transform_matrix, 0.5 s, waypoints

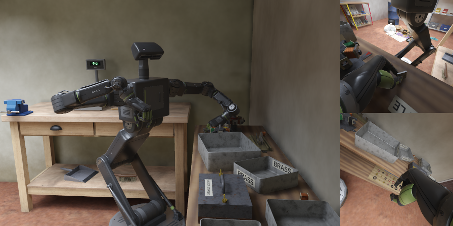R 338 -310 215, -1 0 -100, 87 50 -1, 13, tips 15 27 124, 15 67 126, 7 43 74, -10 40 66, -21 39 60. L 225 370 21, -62 5 -78, 5 100 3, 0, tips 18 -40 124, 16 -54 125, 6 -46 62, -10 -43 56, -22 -42 51. Base. Camera 1338 -1224 562, -66 72 -21, 74 67 -2
right matrix: -0.498 0.867 -0.014 0.338 0.867 0.498 0.002 -0.310 0.008 -0.011 -1.000 0.215; gripper: 0.013; thumb: 0.015 0.027 0.124; index: 0.015 0.067 0.126; middle: 0.007 0.043 0.074; ring: -0.010 0.040 0.066; little: -0.021 0.039 0.060
left matrix: -0.780 0.049 -0.624 0.225 0.020 0.998 0.053 0.370 0.625 0.029 -0.780 0.021; gripper: 0.000; thumb: 0.018 -0.040 0.124; index: 0.016 -0.054 0.125; middle: 0.006 -0.046 0.062; ring: -0.010 -0.043 0.056; little: -0.022 -0.042 0.051
base: 0.000 0.000 0.000

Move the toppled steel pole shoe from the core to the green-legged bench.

right matrix: -0.498 0.867 -0.015 0.338 0.867 0.498 0.001 -0.310 0.009 -0.012 -1.000 0.215; index: 0.016 0.067 0.126; little: -0.022 0.039 0.060
left matrix: -0.782 0.049 -0.621 0.225 0.089 0.995 -0.034 0.374 0.617 -0.082 -0.783 0.020; thumb: 0.017 -0.051 0.120; index: 0.018 -0.041 0.120; middle: 0.006 -0.045 0.063
